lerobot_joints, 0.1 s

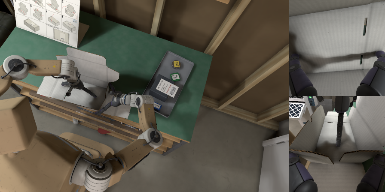R joints 55 35 -64 72 -57 28 116, 417 -94 42, -5 88 -46, 100 6 -1, 126, tips 0 -99 128, 0 102 129. L joints 90 -9 -114 60 -68 10 71, 422 49 -4, 0 -1 -100, 1 100 -1, 126, tips 0 101 126, 0 -103 128. Torso joints 490. Base. Camera 39 -371 1230, 37 3 -93, 32 -94 9
{"right_j1.pos": 54.9, "right_j2.pos": 34.8, "right_j3.pos": -64.2, "right_j4.pos": 72.5, "right_j5.pos": -57.2, "right_j6.pos": 28.5, "right_j7.pos": 116.0, "right_grip.pos": 100, "right_thumb_x.pos": 0.0, "right_thumb_y.pos": -99.2, "right_thumb_z.pos": 127.6, "right_index_x.pos": 0.0, "right_index_y.pos": 102.0, "right_index_z.pos": 128.7, "left_j1.pos": 90.3, "left_j2.pos": -8.8, "left_j3.pos": -113.8, "left_j4.pos": 60.3, "left_j5.pos": -68.2, "left_j6.pos": 10.4, "left_j7.pos": 70.7, "left_grip.pos": 100, "left_thumb_x.pos": 0.0, "left_thumb_y.pos": 101.5, "left_thumb_z.pos": 126.2, "left_index_x.pos": 0.0, "left_index_y.pos": -102.8, "left_index_z.pos": 128.1, "t1.pos": 490.4, "forward.pos": 0.0, "left.pos": 0.0, "turn_left.pos": 0.0}

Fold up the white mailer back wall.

{"right_j1.pos": 55.7, "right_j2.pos": 34.3, "right_j3.pos": -64.9, "right_j4.pos": 71.7, "right_j5.pos": -57.8, "right_j6.pos": 29.1, "right_j7.pos": 115.1, "right_grip.pos": 100, "right_thumb_x.pos": 0.0, "right_thumb_y.pos": -96.9, "right_thumb_z.pos": 129.4, "right_index_x.pos": 0.0, "right_index_y.pos": 91.1, "right_index_z.pos": 137.6, "left_j1.pos": 89.4, "left_j2.pos": -10.3, "left_j3.pos": -114.7, "left_j4.pos": 58.3, "left_j5.pos": -68.0, "left_j6.pos": 10.8, "left_j7.pos": 70.4, "left_grip.pos": 100, "left_thumb_x.pos": 0.0, "left_thumb_y.pos": 95.8, "left_thumb_z.pos": 131.0, "left_index_x.pos": 0.0, "left_index_y.pos": -99.9, "left_index_z.pos": 130.8, "t1.pos": 489.9, "forward.pos": 0.0, "left.pos": 0.1, "turn_left.pos": 0.0}
